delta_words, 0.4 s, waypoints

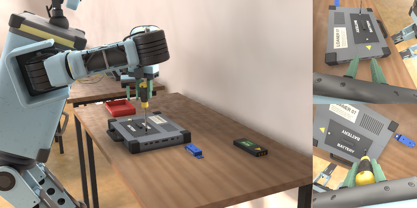R -63 378 1442, 0 100 4, 88 2 -48, 33. L -132 465 1733, 2 64 -76, -100 0 -3, 30. Base. Camera 584, -1 28 96, 100 5 0

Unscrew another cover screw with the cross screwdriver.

R right 1 near 1 tipnear 1 cw 54 close 33 L down 1 B500500500
